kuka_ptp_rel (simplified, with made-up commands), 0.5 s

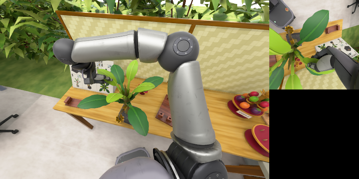R joints 131 9 71 89 -70 -92 -10, 450 8 427, 11 -80 -60, 32 60 -74, 2, tips 13 30 105, 18 45 106, 3 44 104, -11 40 103. Torso joints 838. Base. Camera 123 -22 744, 59 -18 -79, -29 -96 0

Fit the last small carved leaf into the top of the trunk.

PTP_REL {A1 0.03, A2 0.29, A3 -0.28, A4 0.55, A5 -0.04, A6 0.37, A7 0.16}
GRIP(0.0)
SET_index({index_x 0.5, index_y 0.9, index_z 0.6})
